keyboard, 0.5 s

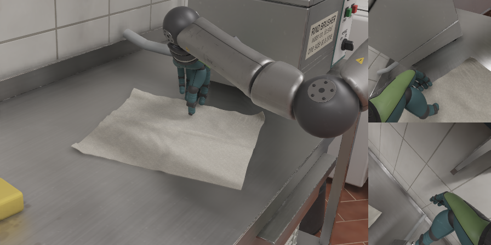R -26 75 1244, 0 100 0, -97 0 26, 96, tips 15 -12 123, 21 106 124, 4 106 125, -13 107 122, -28 104 102. L 55 434 1041, -1 100 -1, -29 -1 -96, 46, tips 15 -16 124, 21 -77 125, 4 -78 125, -13 -78 122, -27 -80 109. Camera 1313, 3 42 91, 100 -7 0

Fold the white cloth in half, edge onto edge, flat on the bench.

L> f3 w1 x10 thumb 0 -6 0 index 0 5 0 middle 0 6 0 ring 0 6 0 little 0 6 0
